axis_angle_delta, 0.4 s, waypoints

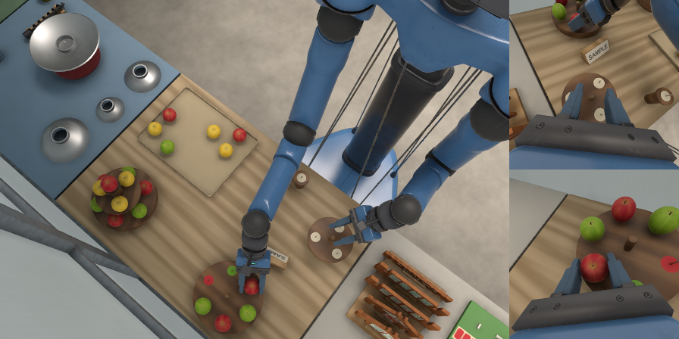R 691 -7 52, 58 39 -71, 57 -82 1, 47. L 426 97 135, 53 -43 -73, -63 -77 0, 40. Base. Camera 760 61 1373, -26 -21 -94, -62 78 0

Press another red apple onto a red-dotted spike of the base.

right position: 0.0 -0.1 -0.9; rotation: -0.33 0.94 -0.01 1.3; gripper: 4.1
left position: 0.3 0.0 -0.2; rotation: -0.02 1.00 0.01 0.2
base: 0.0 0.0 0.0
